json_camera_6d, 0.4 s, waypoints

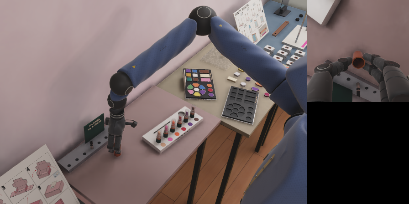R -162 193 1510, -7 77 64, -17 62 -77, 27, tips 0 -26 177, 15 24 179, -15 23 179. Camera 1211, 4 -75 -66
{"arm": {"position": [-0.162, 0.193, 1.510], "rotation": [0.984, 0.158, -0.084, -0.165, 0.620, -0.767], "gripper": 0.027, "thumb": [0.000, -0.026, 0.177], "index": [0.015, 0.024, 0.179], "middle": [-0.015, 0.023, 0.179]}}

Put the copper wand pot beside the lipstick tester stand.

{"arm": {"position": [-0.160, 0.185, 1.505], "rotation": [0.986, 0.151, -0.073, -0.152, 0.618, -0.771], "gripper": 0.010, "thumb": [0.000, -0.009, 0.172], "index": [0.015, 0.013, 0.175], "middle": [-0.015, 0.012, 0.174]}}
